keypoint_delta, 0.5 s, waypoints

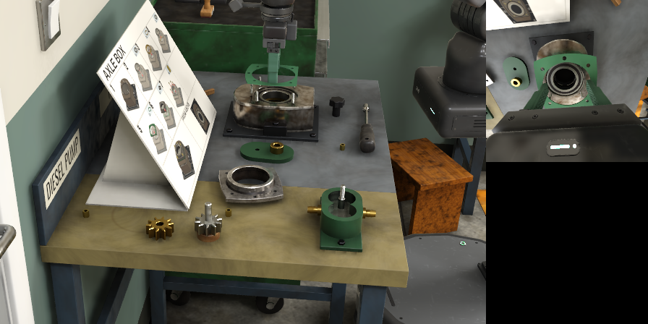R 79 636 1572, 0 100 1, 9 -1 100, 76. Base. Camera 1608, 1 48 88, 100 -2 0

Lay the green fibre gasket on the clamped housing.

R505512494501499493502500505 B500500500
